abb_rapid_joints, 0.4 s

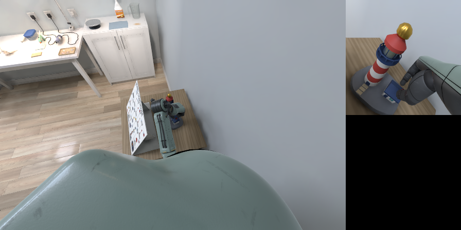R joints -48 9 109 -34 -100 56, 480 292 871, 0 -1 -100, 95 -32 0, 6, tips 20 38 149, 21 73 150, 8 52 90, -14 48 80. Torso joints 658. Base. Head 35 58. Camera 87 40 1623, 44 30 -85, 57 -82 0
MoveAbsJ [-48.5,8.8,108.9,-34.3,-99.8,55.6], vmax, fine, tool0;
g_MoveTo 5.5;
Set_thumb [19.7,38.1,148.8];
Set_index [21.3,73.3,150.4];
Set_middle [8.2,52.2,90.0];
Set_ring [-13.7,48.4,79.9];
Set_torso [657.5];
Set_base [0.0,0.0,0.0];
Set_head [35.0,57.9];

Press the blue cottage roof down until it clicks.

MoveAbsJ [-49.3,10.3,106.3,-36.1,-101.9,60.9], vmax, fine, tool0;
Set_thumb [20.0,38.8,148.4];
Set_index [21.2,73.6,150.4];
Set_middle [8.2,52.2,90.2];
Set_ring [-13.7,47.7,79.5];
Set_base [-0.1,0.0,0.0];
Set_head [34.9,57.9];
